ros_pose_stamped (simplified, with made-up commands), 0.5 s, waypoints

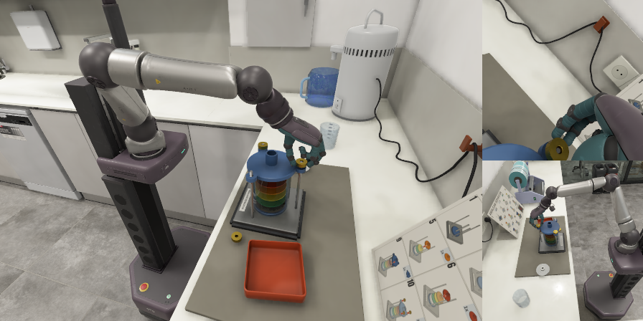R 653 -102 204, 3 1 -100, 95 30 3, 24, tips 15 27 125, 24 66 126, 6 66 125, -10 40 66, -21 39 60. Base. Camera 689 -626 567, -29 76 -57, 94 33 -5
pose: {position: {x: 0.6533, y: -0.1023, z: 0.2038}, orientation: {x: 0.590, y: 0.807, z: 0.010, w: 0.008}}
gripper: {position: 0.0240}
thumb: {thumb_x: 0.0152, thumb_y: 0.0269, thumb_z: 0.1250}
index: {index_x: 0.0241, index_y: 0.0655, index_z: 0.1256}
middle: {middle_x: 0.0059, middle_y: 0.0664, middle_z: 0.1251}
ring: {ring_x: -0.0099, ring_y: 0.0401, ring_z: 0.0659}
little: {little_x: -0.0211, little_y: 0.0394, little_z: 0.0595}
base: {forward: 0.0000, left: 0.0000, turn_left: 0.000}

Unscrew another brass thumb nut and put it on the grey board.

pose: {position: {x: 0.6538, y: -0.1016, z: 0.2040}, orientation: {x: 0.427, y: 0.904, z: 0.011, w: 0.006}}
gripper: {position: 0.0076}
thumb: {thumb_x: 0.0158, thumb_y: 0.0356, thumb_z: 0.1221}
index: {index_x: 0.0232, index_y: 0.0606, index_z: 0.1240}
middle: {middle_x: 0.0059, middle_y: 0.0622, middle_z: 0.1240}
ring: {ring_x: -0.0100, ring_y: 0.0402, ring_z: 0.0644}
little: {little_x: -0.0209, little_y: 0.0394, little_z: 0.0580}
base: {forward: -0.0001, left: 0.0004, turn_left: 0.000}
